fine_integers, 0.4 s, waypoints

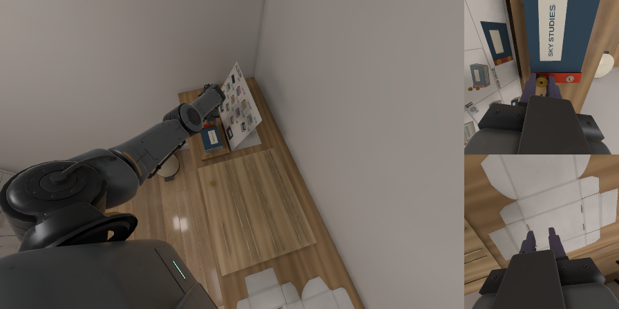R 139 -358 160, 3 -20 -98, -55 -82 15, 30. L 512 550 97, 0 0 -100, -79 62 0, 24. Base. Head 47 66. Camera 201 43 943, 28 30 -91, 73 -68 0
13937,-35820,15980,28293,-8447,1328,2960,51232,54995,9669,-13762,28197,31,2394,0,0,0,8190,11516

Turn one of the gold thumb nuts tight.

13928,-35808,15984,28294,-8446,1327,2959,51152,55072,9620,-5758,30841,3,1192,5,5,-1,8179,11517
